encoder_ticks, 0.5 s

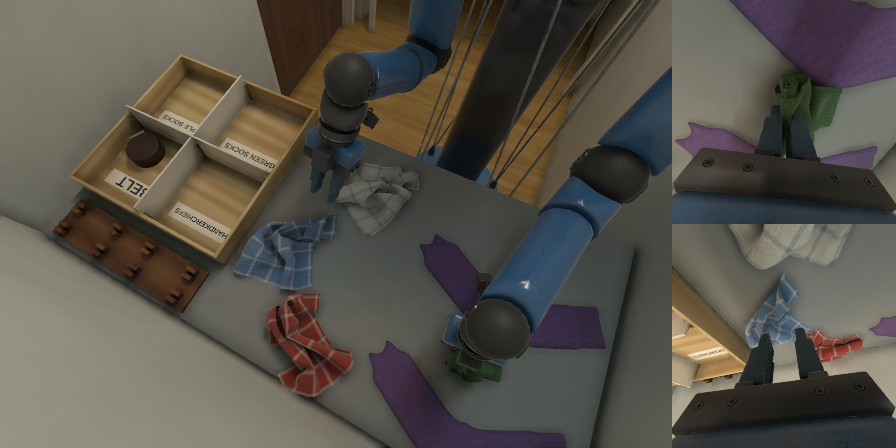R joints 15 -14 139 1 -101 -2, 389 -295 146, 40 -9 -91, 23 97 0, 30. L joints -22 27 74 -7 -103 18, 558 49 51, 0 12 -99, 4 99 12, 12. Torso joints 656. Base. Camera 660 -139 731, -33 -17 -93, -36 93 -4
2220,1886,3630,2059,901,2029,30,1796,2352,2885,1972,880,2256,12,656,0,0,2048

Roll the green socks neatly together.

2220,1886,3630,2060,901,2029,30,1768,2366,2888,2041,886,2302,6,656,0,0,2048
